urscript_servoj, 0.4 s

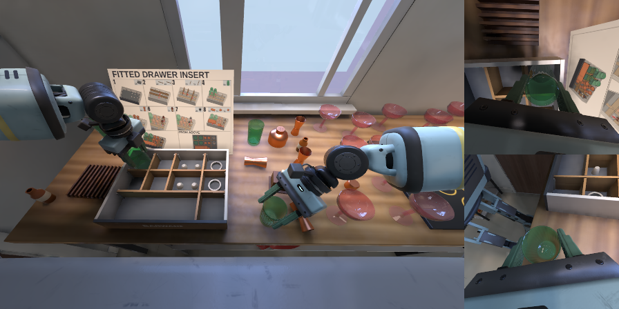R joints -51 128 56 128 125 -37 -68, 325 -100 80, -28 65 -70, 92 39 0, 61. L joints 138 50 -125 104 94 -72 -56, 510 318 80, 3 10 -99, 96 -27 0, 55. Torso joints 396. Base. Head 0 52. Camera 193 0 493, 62 0 -79, 0 -100 0
servoj([-0.8921, 2.2289, 0.9798, 2.2391, 2.1882, -0.6381, -1.1786]) # right
rq_move(113) # right
servoj([2.4158, 0.8729, -2.1865, 1.8093, 1.6392, -1.2542, -0.9785]) # left
rq_move(128) # left
set_torso([0.396])
set_base([0.000, 0.000, 0.0000])
set_head([-0.0014, 0.9061])

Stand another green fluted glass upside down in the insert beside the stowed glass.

servoj([-0.8931, 2.2293, 0.9810, 2.2368, 2.1906, -0.6405, -1.1806]) # right
rq_move(138) # right
servoj([2.4092, 0.8666, -2.1863, 1.7971, 1.6474, -1.2555, -0.9872]) # left
rq_move(101) # left
set_base([0.000, 0.000, 0.0001])
